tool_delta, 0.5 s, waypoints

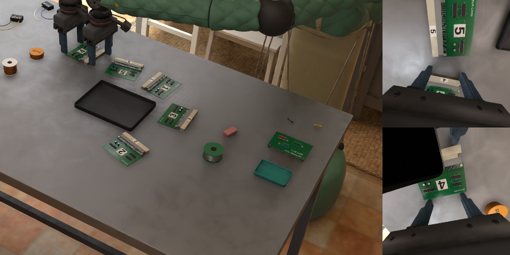R -265 1141 1705, 2 100 -1, -55 0 -84, 66. L -171 1134 1643, 0 100 0, -55 0 -84, 66. Camera 1153, 6 65 76, 100 -10 0

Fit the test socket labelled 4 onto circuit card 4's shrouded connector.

R512499502500503500500 L485500502500497501500
